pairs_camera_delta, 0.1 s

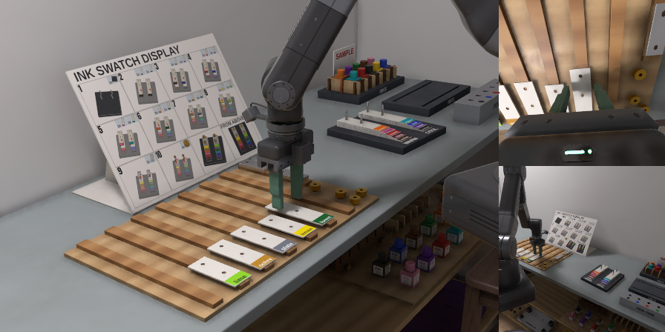R 70 57 1255, 4 93 37, 64 -31 70, 47. Base. Camera 566, -4 -93 -37

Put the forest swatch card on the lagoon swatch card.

position x=-1 y=+7 z=+4 | base forward=+0 left=+0 turn_left=+0.0
